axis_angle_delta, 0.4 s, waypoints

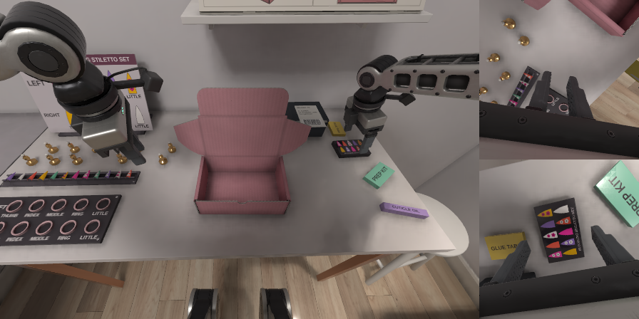R 536 -361 54, 1 -24 -97, -100 -8 0, 89. L 369 207 172, 14 0 -99, -93 -35 -13, 24. Base. Head 0 50. Camera 117 0 452, 64 0 -77, 0 -100 0

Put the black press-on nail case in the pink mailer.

right position: 0.0 -0.2 -3.7
left position: 0.0 0.0 0.0
base: 0.0 0.0 0.0
head: 0.0 -0.1
